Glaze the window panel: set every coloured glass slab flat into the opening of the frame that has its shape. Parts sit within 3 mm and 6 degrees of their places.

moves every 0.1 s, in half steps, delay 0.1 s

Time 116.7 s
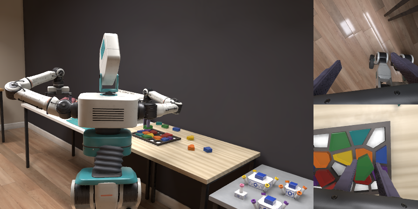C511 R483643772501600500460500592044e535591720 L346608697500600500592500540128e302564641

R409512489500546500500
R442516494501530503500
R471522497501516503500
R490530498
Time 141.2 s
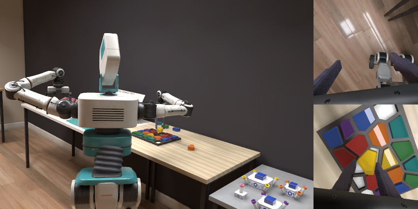C511 R514644765500600500402500482047e555591703 L345608697500600500592500540128e302564641

R494534500
R500530500
hold
hold
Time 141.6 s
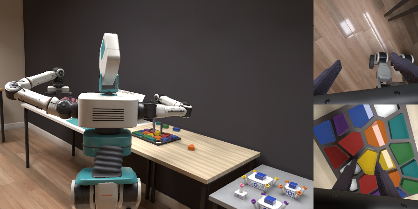C511 R512651765500600500403500477047e554593704 L346608697500600500592500540128e302564641

hold
hold
R500502500
R502506501500502500500
R502510501
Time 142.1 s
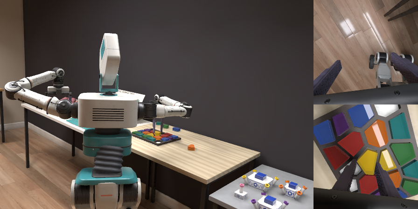C511 R512651765500600500403500477047e554593704 L346608697500600500592500540128e302564641

R500508500
R501506498
R501506498
R502506501
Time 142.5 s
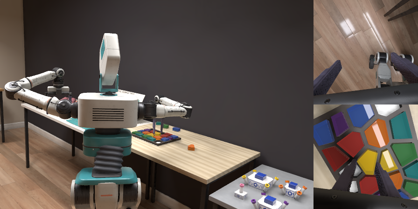C511 R512653765500600500402500478047e554594703 L346608697500600500592500540128e302564641

R502506501
R500508500
R500510500
R500508500
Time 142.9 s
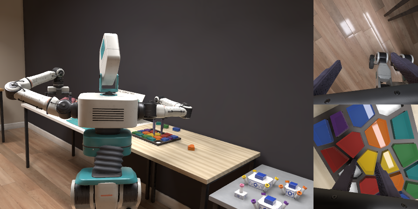C511 R512655765500600500402500478047e554594703 L346608697500600500592500540128e302564641

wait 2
R500502500500500500510
R500502500500500500503
hold
R502502501
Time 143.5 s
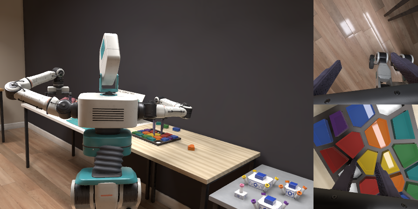C511 R512656765500600500402500478047e554595703 L346608697500600500592500540128e302564641

R498496499
R500484500
R500474500
R500474500
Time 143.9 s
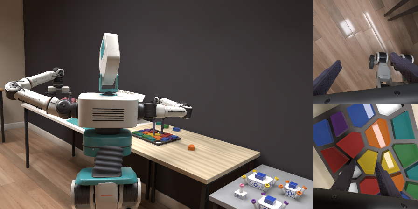C511 R512654765500600500402500478050e554594703 L346608697500600500592500540128e302564641

R503462497500502500500
R509442493500504500500
R530432480500510500500
R556440462500518500500
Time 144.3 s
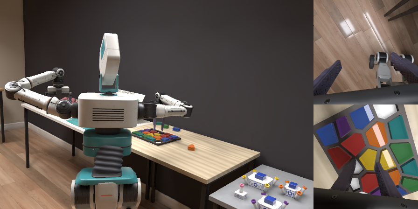C511 R513645764500600500402500479050e555592703 L346608697500600500592500540128e302564641

R582458447499526502500
R598478434499532502500
R607492429498534499500
R607500429498536499500
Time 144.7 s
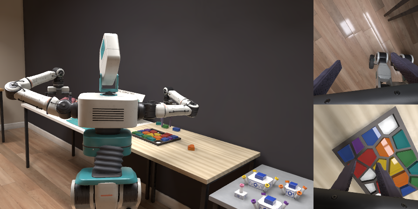C511 R533636752500600501400500501050e567587683 L346608697500600500592500540128e302564641

R607502429498536499500
R608500430500534500500
R609500428500534500500
R607500429498536499500
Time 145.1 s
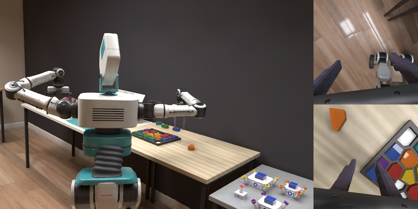C511 R556636736500600501404499527050e572582661 L346608697500600500592500540128e302564641

R608500430498536499500e501488423
R608500430498534499500e497494428
R607500429500534500500e494492435
R607500429498536499500e492490445
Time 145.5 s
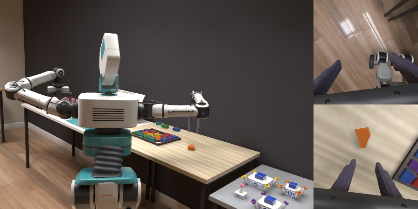C511 R577636723499600500413499549050e572580648 L346608697500600500592500540128e302564641

R601500433499534497500e492492460
R591502442499528497500e494496472
R567502458501520498500
R538504476501512498500
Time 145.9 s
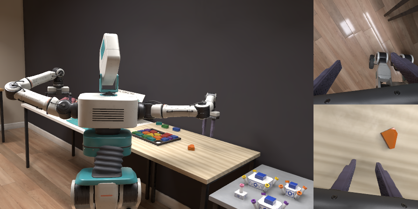C511 R599636708499600500428499569050e571578639 L346608697500600500592500540128e302564641

R515504489498506499500
hold
R502500501
hold
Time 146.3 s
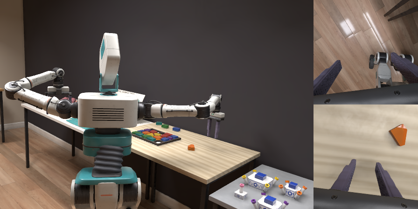C511 R604637705499600500432500573050e571578638 L346608697500600500592500540128e302564641

hold
B502500503
B509500514
B520500528
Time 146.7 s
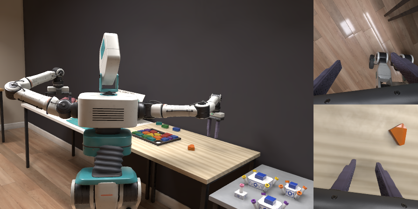C511 R603636708500600500431500572050e570578642 L344607697500600501591500541128e301564640

R498500506 B530501543
L497502501 B538502554
R497500503 B544503563
B548503569
